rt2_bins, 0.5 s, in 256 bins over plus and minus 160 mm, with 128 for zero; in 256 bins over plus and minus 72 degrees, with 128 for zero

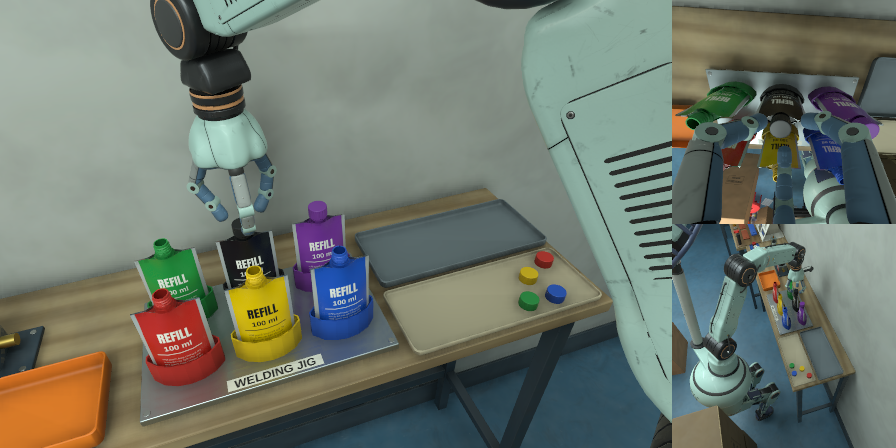R 501 82 175, 0 0 -100, -75 -67 0, 44, tips 0 -30 146, 27 15 147, -25 15 146. Camera 33 278 523, 63 -48 -61, -63 -77 -4

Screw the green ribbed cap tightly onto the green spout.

0 81 78 143 128 128 172 175 128 128 128 127 128 128 128 128 128
